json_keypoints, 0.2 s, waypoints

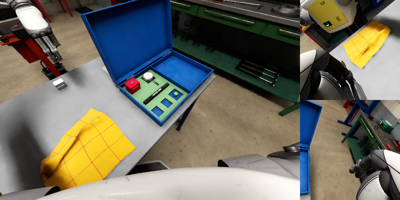R 467 -486 1219, 0 0 -100, 100 0 0, 104, tips 9 -10 133, 25 112 135, 7 113 135, -11 113 131. L 600 323 1008, 1 0 -100, 81 59 1, 39, tips 14 -22 134, 25 -77 135, 7 -77 135, -11 -46 61. Base. Head -8 54. Camera 127 -10 1271, 58 -8 -81, -14 -99 0
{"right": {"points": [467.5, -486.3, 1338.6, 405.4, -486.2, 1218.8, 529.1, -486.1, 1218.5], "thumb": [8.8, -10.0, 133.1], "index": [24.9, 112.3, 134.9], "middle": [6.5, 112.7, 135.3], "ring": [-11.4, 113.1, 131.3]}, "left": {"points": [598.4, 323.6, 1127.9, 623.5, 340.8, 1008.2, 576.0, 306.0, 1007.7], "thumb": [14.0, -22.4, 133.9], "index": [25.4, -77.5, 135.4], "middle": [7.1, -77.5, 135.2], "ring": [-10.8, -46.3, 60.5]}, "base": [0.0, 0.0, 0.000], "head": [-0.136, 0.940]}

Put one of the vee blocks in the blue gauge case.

{"right": {"points": [467.4, -487.2, 1337.9, 405.4, -487.1, 1218.0, 529.1, -487.0, 1217.9], "thumb": [8.8, -9.9, 133.1], "index": [24.9, 112.2, 134.9]}, "left": {"points": [560.4, 309.5, 1142.3, 580.6, 318.9, 1022.3, 540.4, 300.0, 1022.3], "thumb": [15.9, -50.2, 126.7], "index": [24.5, -63.5, 132.1], "middle": [5.8, -63.6, 130.7], "ring": [-10.8, -46.4, 60.6]}, "base": [0.1, 0.2, 0.000], "head": [-0.138, 0.939]}
